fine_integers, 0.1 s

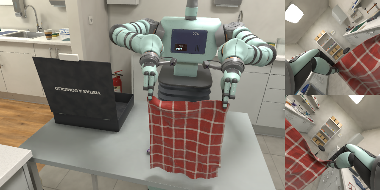R 731 -101 314, 47 7 -88, 88 -1 47, 0, tips 12 35 105, 14 47 106, 6 37 54. L 737 113 315, 47 -7 -88, -88 1 -47, 0, tips 13 -33 105, 14 -45 106, 6 -37 54. Base. Camera 1310 -8 598, -89 -18 -43, -20 98 1
73102,-10115,31439,19685,19849,5682,0,1187,3500,10537,1392,4704,10642,571,3719,5432,73717,11331,31481,-19491,19992,-5638,0,1262,-3271,10534,1435,-4467,10580,568,-3698,5423,0,0,0

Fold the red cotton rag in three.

73098,-10112,31440,19686,19849,5683,9,1348,4539,10214,1547,3500,10221,569,3720,5422,73711,11319,31491,-19488,19993,-5638,0,1273,-4219,10255,1575,-3418,10179,565,-3696,5485,10,1,0
